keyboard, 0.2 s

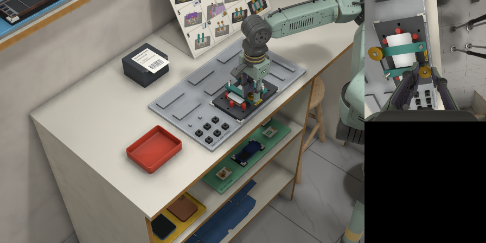R 165 1150 1179, 1 100 0, 60 -1 -80, 27. Base. Camera 2080, -4 73 68, 100 5 0

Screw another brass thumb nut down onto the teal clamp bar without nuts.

> q18 z15
